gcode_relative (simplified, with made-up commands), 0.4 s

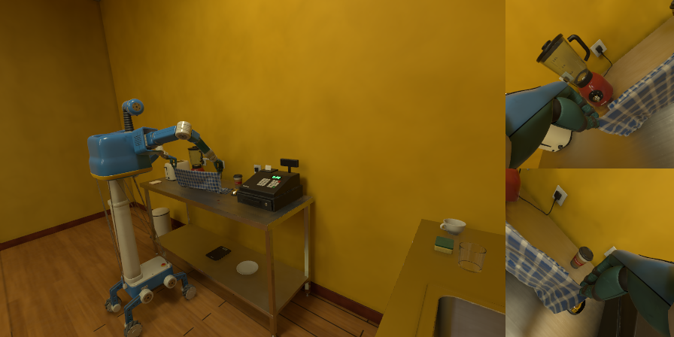R 556 -403 208, 11 1 -99, 98 15 11, 0, tips 16 39 125, 21 51 126, 6 50 125. L 468 155 208, 11 2 -99, -98 -16 -11, 0, tips 14 -40 125, 20 -53 126, 4 -50 125. Base. Camera -688 -1903 656, 72 65 -22, 66 -75 -6

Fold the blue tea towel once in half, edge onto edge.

T1 G91 G1 X-69.3 Y-10.5 Z-67.8 A-0.2 B2.2 C-0.1 S0.0
T2 G91 G1 X-69.0 Y-10.8 Z-68.7 A-0.4 B1.9 C0.1 S0.5
